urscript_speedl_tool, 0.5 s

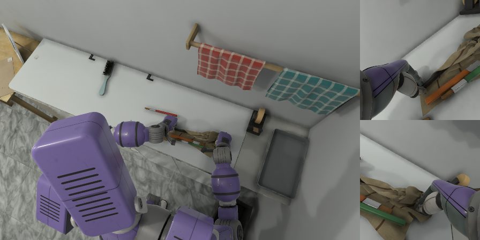R 101 1154 316, -12 99 5, 40 0 92, 0, tips 15 47 124, 22 52 126, 4 45 123, -13 46 121. L -132 1150 396, -1 100 0, -40 0 -92, 4, tips 18 -39 125, 21 -59 127, 4 -56 126, -13 -49 122. Base. Camera 1965, -8 93 36, 100 8 0

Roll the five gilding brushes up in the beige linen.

speedl(in_tool([0.000, 0.000, 0.000, 0.00, 0.00, 0.00]), a=5) # right
rq_move(255) # right
set_thumb([0.000, 0.000, 0.000]) # right
set_index([0.000, 0.000, 0.000]) # right
set_middle([0.000, 0.000, 0.000]) # right
set_ring([0.000, 0.000, 0.000]) # right
speedl(in_tool([0.002, -0.001, 0.000, 0.00, 0.00, 0.00]), a=5) # left
rq_move(255) # left
set_thumb([0.000, 0.000, 0.000]) # left
set_index([0.001, -0.002, 0.002]) # left
set_middle([0.000, 0.000, 0.000]) # left
set_ring([0.000, 0.000, 0.000]) # left
set_base([0.000, 0.000, 0.000])
